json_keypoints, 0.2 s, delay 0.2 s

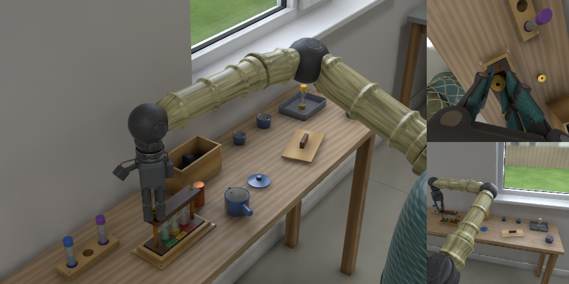R 718 118 139, 1 0 -100, 65 -76 0, 23. Camera 11 980 1001, 45 -72 -52, -85 -53 -1
{"arm": {"points": [717.3, 117.4, 259.4, 704.4, 133.9, 139.4, 732.3, 101.7, 139.5]}}

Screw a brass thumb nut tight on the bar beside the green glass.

{"arm": {"points": [717.6, 115.8, 258.0, 720.3, 134.5, 138.0, 715.4, 97.0, 138.0]}}
